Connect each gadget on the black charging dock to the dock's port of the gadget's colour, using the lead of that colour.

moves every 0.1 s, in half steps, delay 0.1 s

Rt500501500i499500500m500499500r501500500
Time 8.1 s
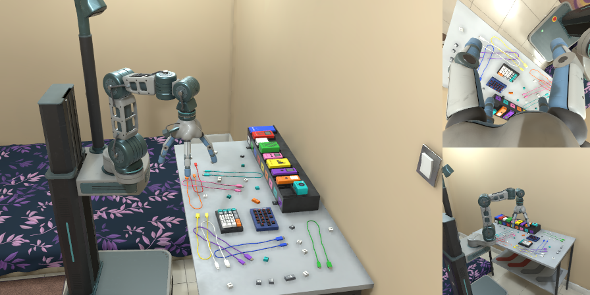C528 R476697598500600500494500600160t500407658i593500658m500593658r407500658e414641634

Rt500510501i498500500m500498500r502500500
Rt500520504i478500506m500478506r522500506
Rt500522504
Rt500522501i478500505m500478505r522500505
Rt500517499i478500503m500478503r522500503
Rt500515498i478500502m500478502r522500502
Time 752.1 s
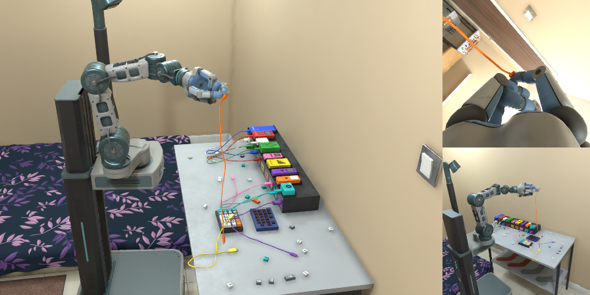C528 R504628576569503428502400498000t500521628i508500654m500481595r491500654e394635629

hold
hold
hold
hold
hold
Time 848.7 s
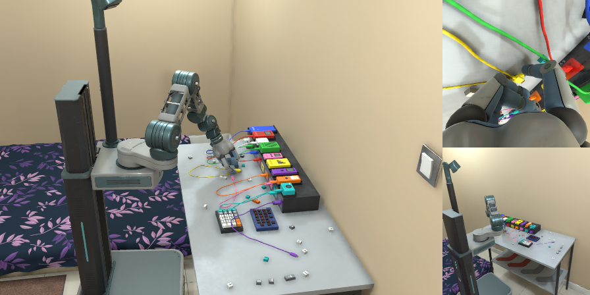C528 R522778721552585488582447480000t500521628i528500657m500481595r471500657e467663700

Ri492500501r509500501
Rr508500501
Ri492500501r508500501
Ri492500501r508500501
Ri491500500r509500500
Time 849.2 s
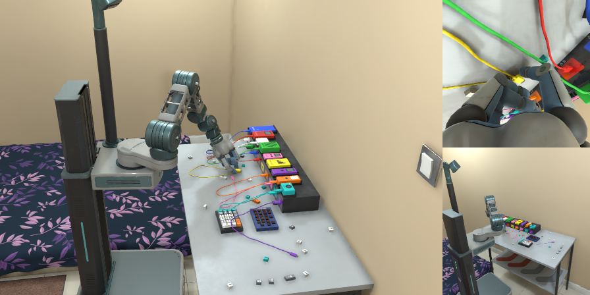C528 R522778721552585488582447480000t500521628i520500659m500481595r480500659e467663700

Ri490500499r510500499
Rr509500498
Ri488500497r513500496
Ri486500495r515500494
Ri484500494r517500492
Ri481500490r519500490
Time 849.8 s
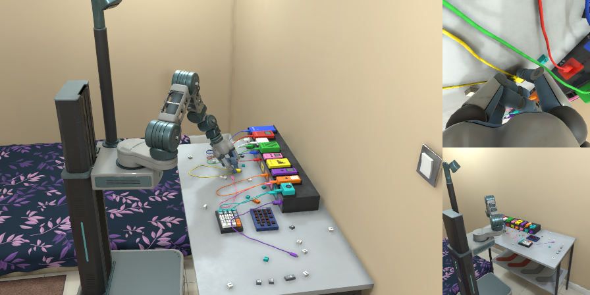C528 R522778721552585488582447480000t500521628i515500661m500481595r485500661e467663700

Ri481500490
R502500499
R505488496500496500500
R509476491500492500500
R517474488501482502500
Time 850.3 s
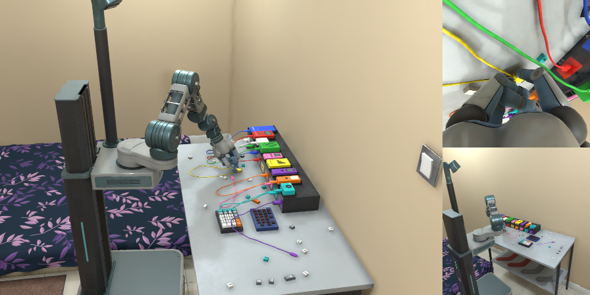C528 R523775721552585489583447482000t500521628i514500660m500481595r485500660e467661698

R526480488501472502500
R531484486499466503500
R534486487499464503500
R534488489501466502500
R533490490501468502500
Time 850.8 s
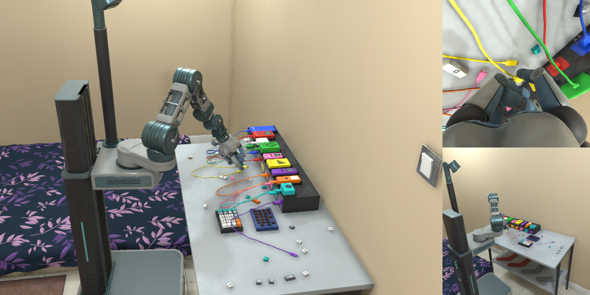C528 R531771718551586504586449507000t500521628i514500660m500481595r485500660e471656687

R530494493500476500500
R528496498500488500500
R525500502
R523502503
R514502502502500499500
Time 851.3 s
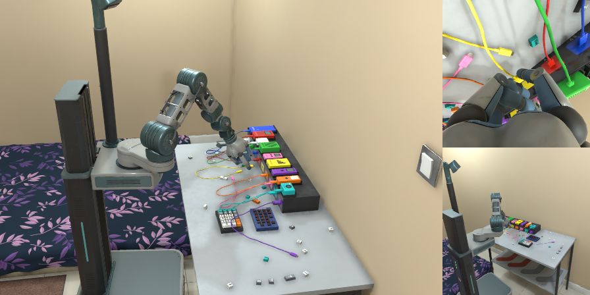C528 R538770717550586510584449517000t500521628i514500660m500481595r485500660e475656683

R504502500
hold
hold
hold
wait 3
R510502502500498500500
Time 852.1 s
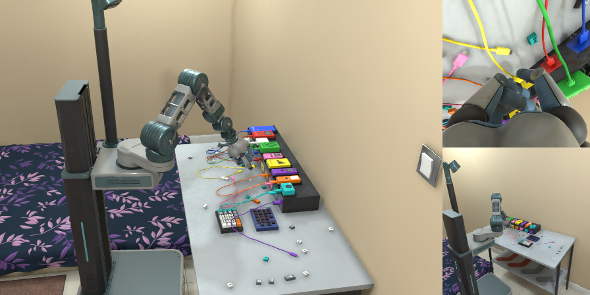C528 R539771718550586510584449516000t500521628i514500660m500481595r485500660e476656683

R519506503501496497500
R523508503501496497500
R521506504503496497500
R519504503503496497500
R517504503
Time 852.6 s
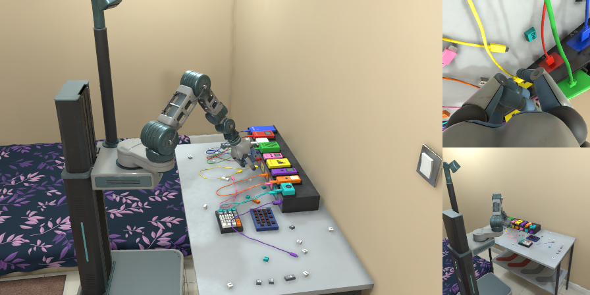C528 R544772718552585513583447519000t500521628i514500660m500481595r485500660e479658683

R514502502
R510502502
R507500501
R507500501
hold
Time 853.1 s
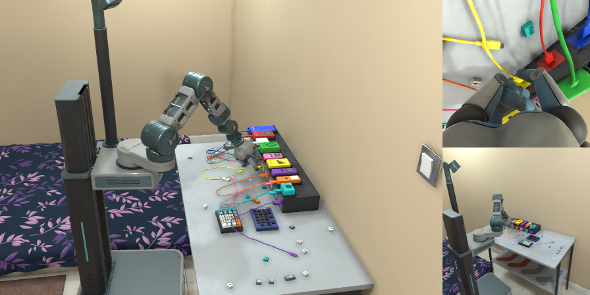C528 R547773719552584513582446519000t500521628i514500660m500481595r485500660e481660683

hold
hold
R503502501501500493500
R503504501501500488500
R503502501502500490500
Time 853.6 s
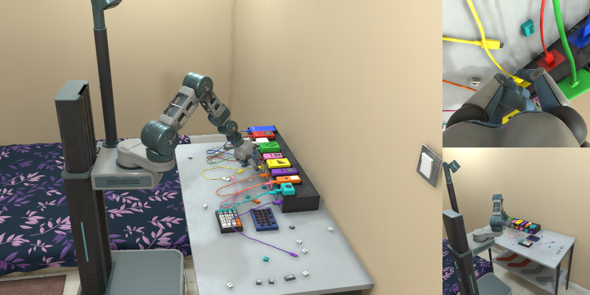C528 R547773719555582514580443519000t500521628i514500660m500481595r485500660e480660684

R504500500501500497500
R507496501498500510500
R508492503496500521500
R507492501497500517500
hold
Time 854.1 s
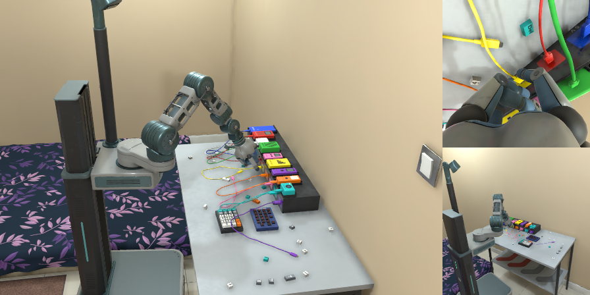C528 R547772719548587512585451520000t500521628i514500660m500481595r485500660e482659683

R504502500502500490500
R503506501504500480500
R503504501503500483500
hold
hold
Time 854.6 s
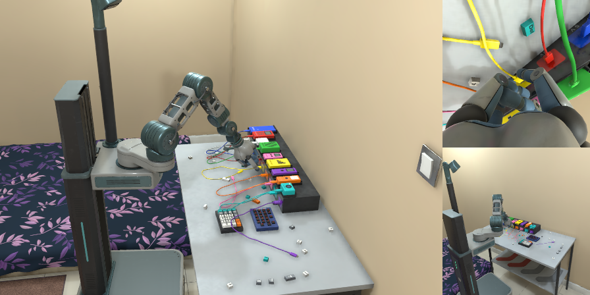C528 R547773719555582514580443519000t500521628i514500660m500481595r485500660e480660684

R507496501499500507500
R510492502499500512500
R510492502500500509500
R508496503501500502500
R507502501501500493500
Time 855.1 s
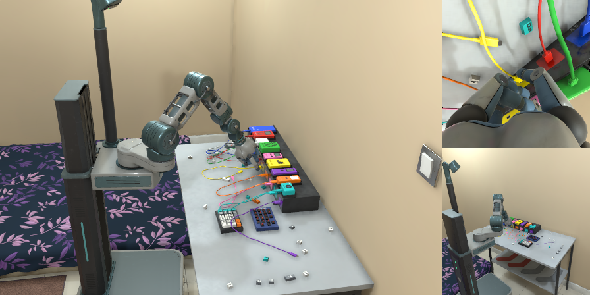C528 R548772719550586513584449519000t500521628i514500660m500481595r485500660e482659683

R507504501502500486500
hold
hold
R510496502501500502500
R511494504500500504500
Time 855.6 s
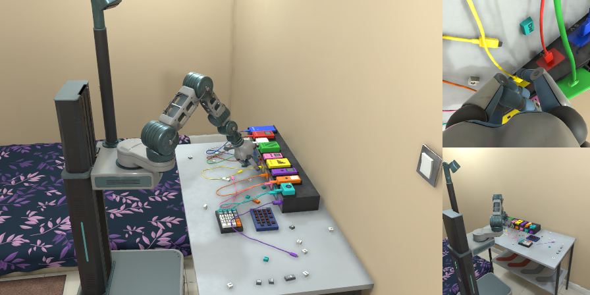C528 R548773719554583514581445519000t500521628i514500660m500481595r485500660e481660684

hold
R510496502500500500500
R510498502
hold
hold
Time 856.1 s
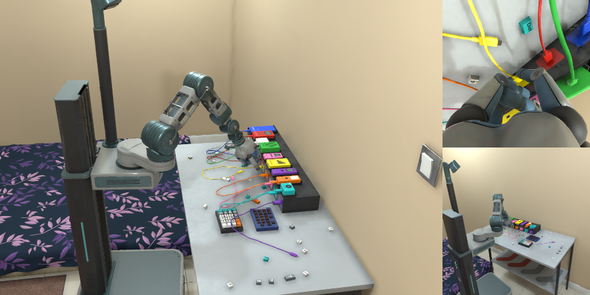C528 R548772719552585513582447520000t500521628i514500660m500481595r485500660e481659684

R505498502
R503498501
R503500501
hold
hold
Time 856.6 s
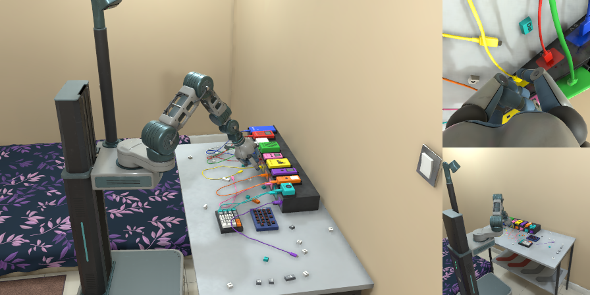C528 R548772719552584514582446519000t500521628i514500660m500481595r485500660e481659684

Ri503500500r497500500
Ri505500500r495500500
Ri506500500r494500500
Ri505500500r495500500
Ri502500499r499500499
Ri500500498r501500498
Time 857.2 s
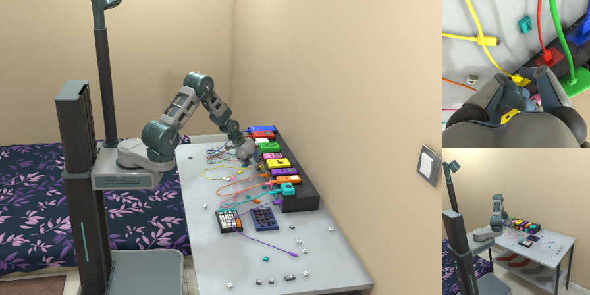C528 R548772719552584514582446519000t500521628i520500660m500481595r479500660e481659684

hold
Ri500500498r501500498
Rr500500499
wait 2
R493500499498502501500
R488502497498506501500
R488504497498506501500
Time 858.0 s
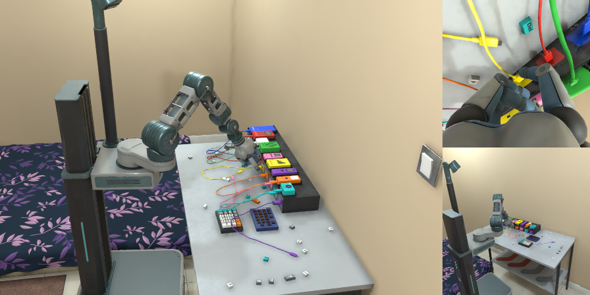C528 R547772719552584512582446518000t500521628i520500658m500481595r480500658e480659684

R489506496499504503500
R494504496499502503500
hold
hold
Ri492500500r509500500
hold
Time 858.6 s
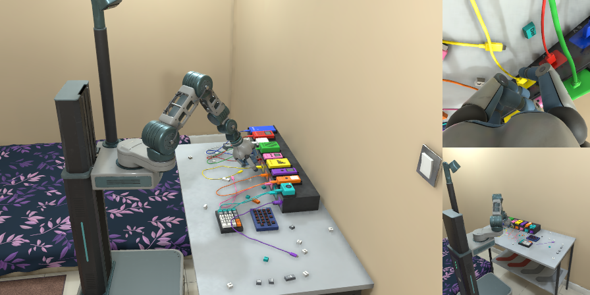C528 R545773718552585511583447517000t500521628i520500658m500481595r481500658e480659685

Ri491500500r509500500
hold
hold
Ri496500499r502500499
Ri494500498r504500498
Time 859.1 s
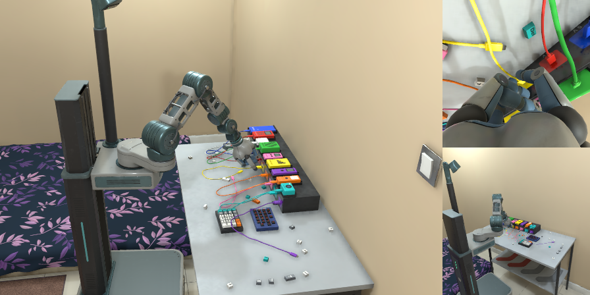C528 R545773718552585511583447517000t500521628i512500658m500481595r489500659e480659685

Ri493500498r505500497
Ri492500497r506500496
Ri492500496r507500495
Ri492500495r509500494
hold
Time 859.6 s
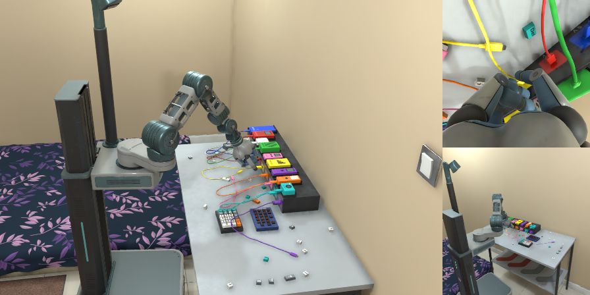C528 R545773718552585511583447517000t500521628i509500658m500481595r489500658e480659685

R500500500500502500500
R501500502500504500500
R504502505500506500500
R509502505e501508502
R512500503i501500501r502500501
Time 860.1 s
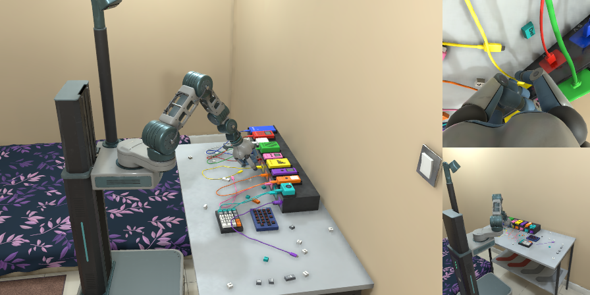C528 R545773719551585509584448515000t500521628i509500657m500481595r489500657e480660686

R514498502r504500501
R519496503i502500501r506500500
R521498504
R520498504i498500499r506500498
Ri496500498r505500497
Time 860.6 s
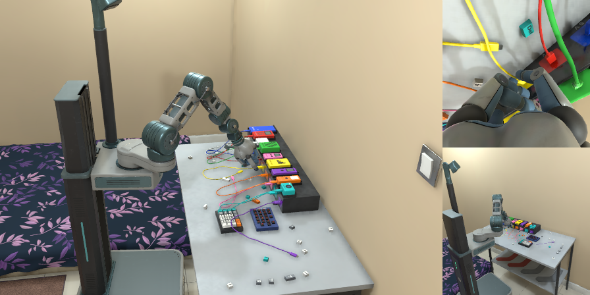C528 R547774719551586508584448515000t500521628i512500659m500481595r491500659e481661686

hold
hold
R508498503
R501498502
R501498502
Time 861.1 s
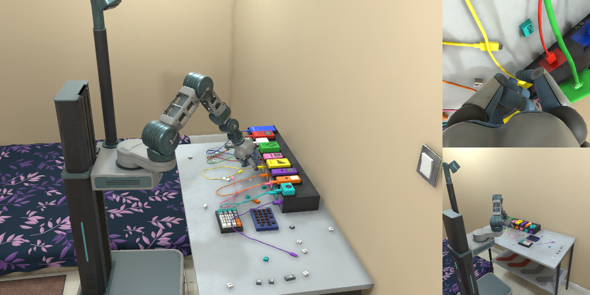C528 R547773719551585509584448514000t500521628i512500658m500481595r491500658e481660686

Ri497500499r499500499
Ri495500499
Ri493500498r499500498
Ri504500499r491500500
Ri509500500
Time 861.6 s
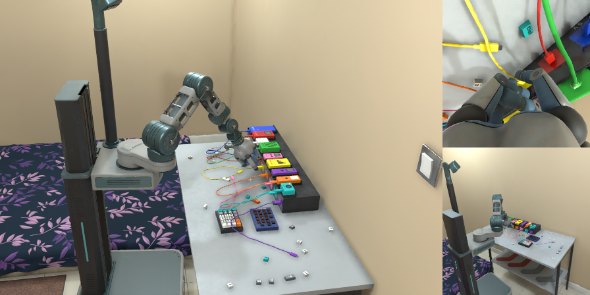C528 R546773719552585509584448514000t500521628i510500658m500481595r488500657e480660686

Rr492500500
R500500500i508500500r495500501
Ri506500500r498500500
Ri502500500
hold
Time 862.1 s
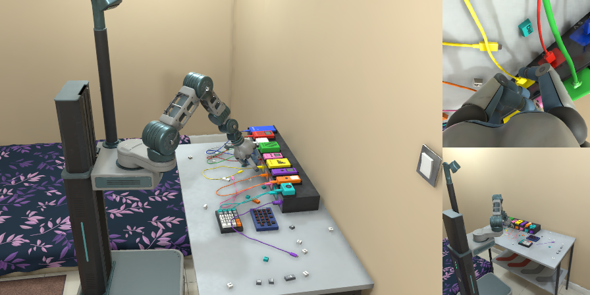C528 R547773719552585509584447514000t500521628i521500658m500481595r480500658e480660686

Ri499500500
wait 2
R491478500e492476497
R481460497500498500500
R475462498499490498500
R471480498500480500500
R469490499500470500500
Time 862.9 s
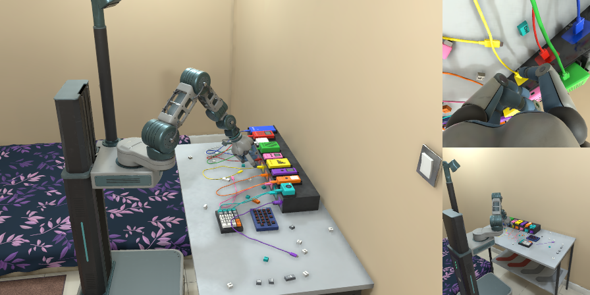C528 R543767719552585511583447519000t500521628i520500658m500481595r480500658e476654682

R464498499500464500500
R462504498500462500500
R462506499500462500500
R463506501500464500500
R467504500500466500500
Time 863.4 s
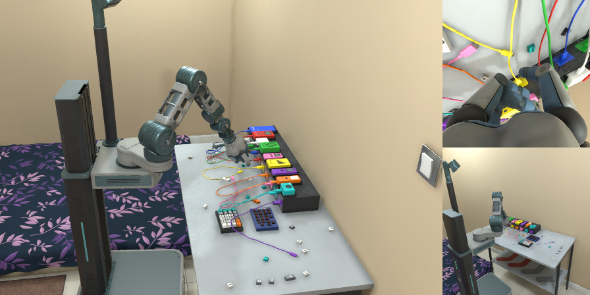C528 R534767719546585526574447542000t500521628i520500658m500481595r480500658e474651676

R475504498500474500500
R484502498501482502500
R491502500
hold
R500500500500500500500
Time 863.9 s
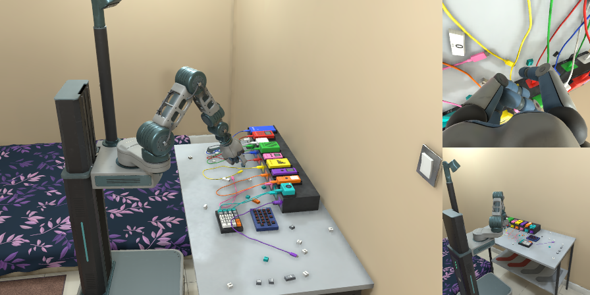C528 R527768719540585535564447556000t500521628i520500658m500481595r480500658e474650672

hold
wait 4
R491514491500498500500
R484528483500494500500
R482532484
R488530488503496501500
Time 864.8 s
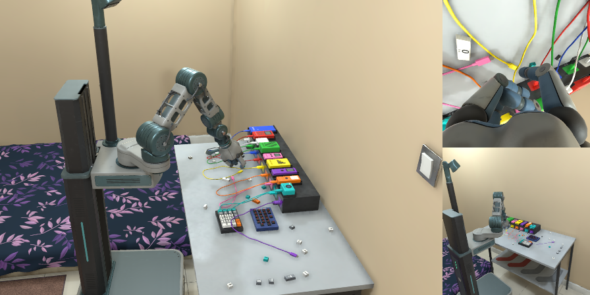C528 R525771717539585536562447558000t500521628i520500658m500481595r480500658e475652672

R493528494
R499526498500500500500
R508518507
R515508513
R517504514
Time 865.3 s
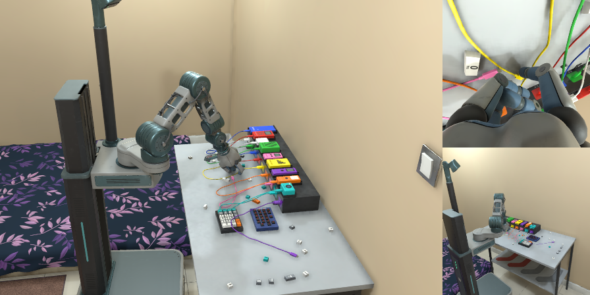C528 R525778717539585537562447558000t500521628i520500658m500481595r480500658e479656674

R513502514
hold
R503500501
R502500499
hold
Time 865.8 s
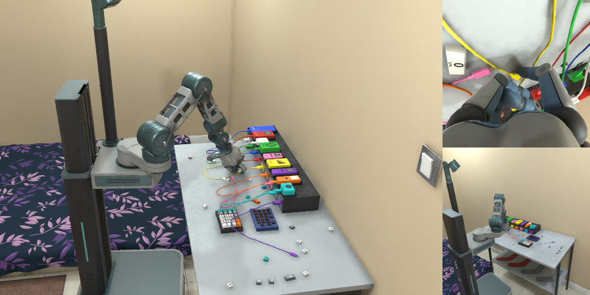C528 R527778719539585537562447558000t500521628i520500658m500481595r480500658e480657675

hold
hold
R500498500
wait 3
Ri484500494r516500494
Ri481500491r519500491
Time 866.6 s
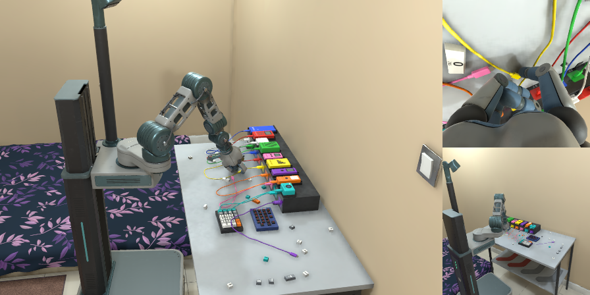C528 R528778719539585537562447558000t500521628i520500658m500481595r480500658e480657675

Ri482500490r518500490
Ri483500489r517500489
Ri483500488r517500488
Rr517500488
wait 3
R487498495500504500500
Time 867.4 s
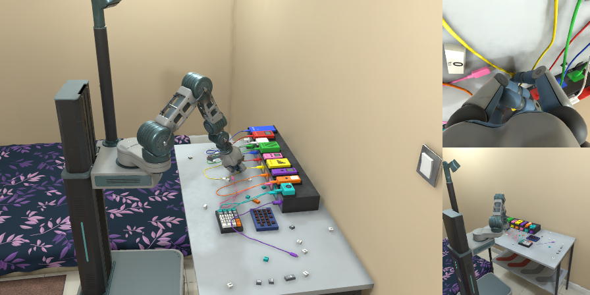C528 R528778719539585537562447558000t500521628i508500653m500481595r493500652e480657675

R474494492500510500500e473490503
R463490490500514500500e463488506
R458486490500518500500
R454474496500520500500
R450464505500520500500
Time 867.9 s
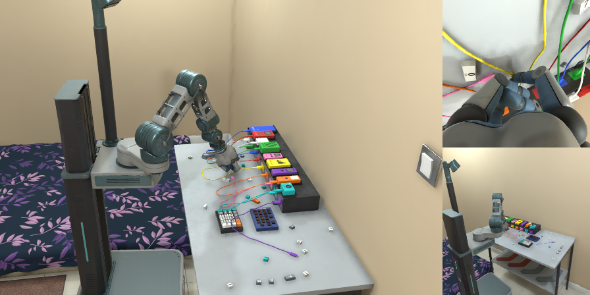C528 R520775717543585532568447550000t500521628i508500653m500481595r493500652e471653677

R447464509500518500500
R443474506500516500500
R444490503498512501500
R447506500498508501500
R462518498
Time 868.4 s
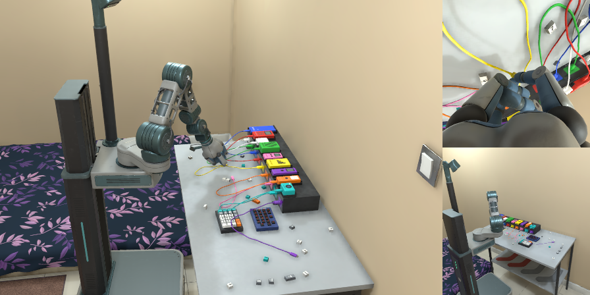C528 R505769718546585526575447540000t500521628i508500653m500481595r493500652e458648680

R478526495500502500500
R495528494
R505528496
R507524497
R504520498
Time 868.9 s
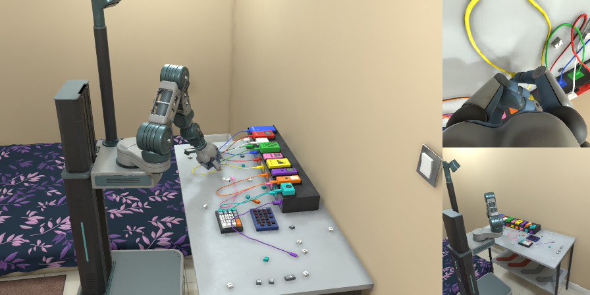C528 R502775717547585525575447539000t500521628i508500653m500481595r493500652e458652684

R500510500
hold
hold
R500500500
Ri507500504r493500505
Ri512500505r487500505
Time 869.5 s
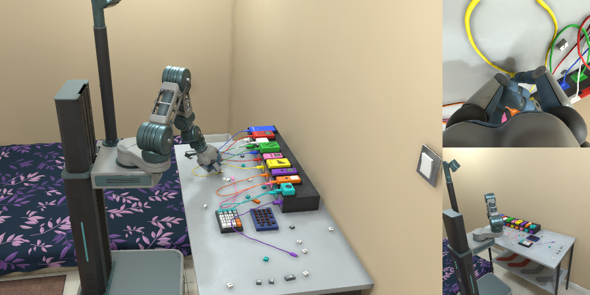C528 R502778717547585525575447539000t500521628i508500653m500481595r493500652e459654686

hold
Ri509500503
hold
hold
hold
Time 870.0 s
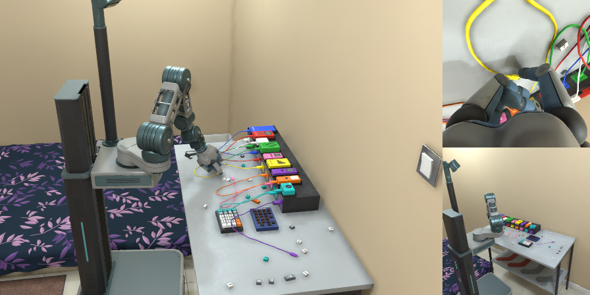C528 R502778717547585525575447539000t500521628i519500657m500481595r480500657e459654686

hold
hold
hold
R499482498
R502462495
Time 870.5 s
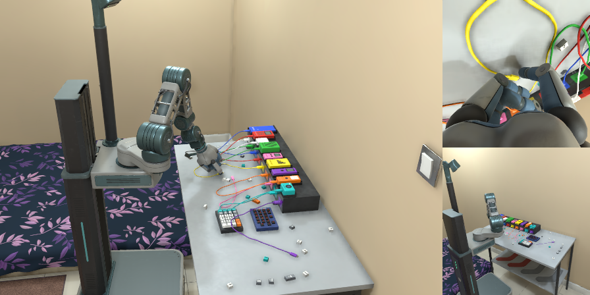C528 R502777717547585525575447539000t500521628i520500657m500481595r480500657e458653685

R509458485496498506500
R515466476492496512500
R524476461489492518500
R530484449486488522500
R532490448487488524500
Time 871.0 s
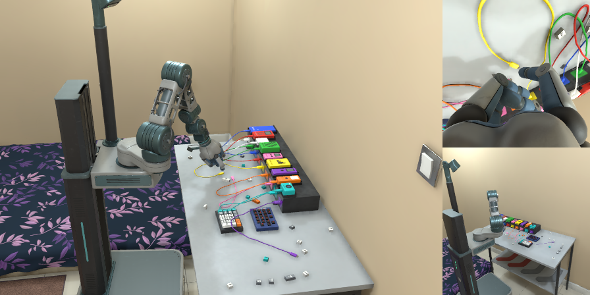C528 R506769710537590521578457546000t500521628i520500657m500481595r480500657e463644671

R530492454488490521500
R522492466490492516500
R513494476492494512500
R508498488
hold
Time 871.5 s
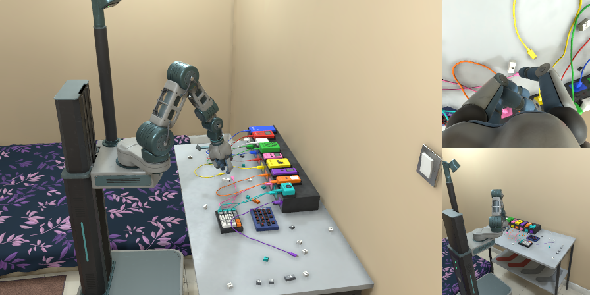C528 R511767700521597515579474555000t500521628i520500657m500481595r480500657e468643665

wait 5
Ri502500500r498500500
hold
Ri502500500
hold
hold
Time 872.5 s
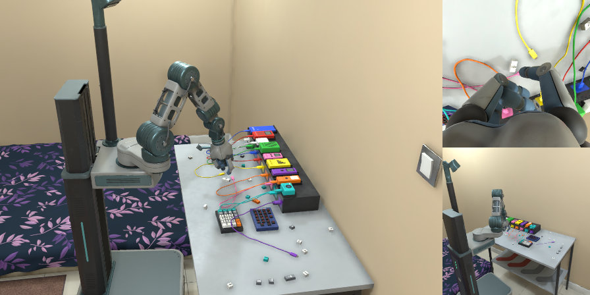C528 R511767700521597515579474555000t500521628i522500658m500481595r478500657e468643665

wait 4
R500502500500482500500
R502502499501462497500
R502502499501450497500
R502502499502444499500
R504504498502442499500e513514476
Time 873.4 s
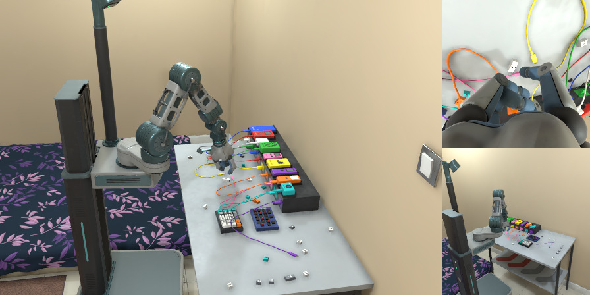C528 R511768700516596522556473578000t500521628i522500658m500481595r478500657e470644662

R503504497502444499500
R501502497502444499500
R503502501502442499500
R504504500503442501500
R504502498503442501500
